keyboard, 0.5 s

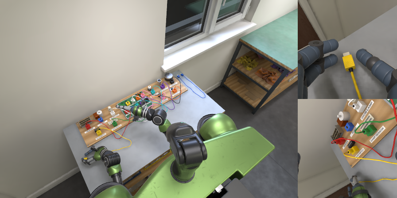R -156 969 633, -69 63 36, 64 76 -11, 126, tips 0 -75 146, 12 74 146, -12 74 146. L -425 1156 419, -90 43 -4, 7 24 97, 24, tips 0 21 146, 12 -20 146, -12 -20 147. Base. Camera 1995, -1 79 61, 100 2 0

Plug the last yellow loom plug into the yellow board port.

L> d1 f15 x1
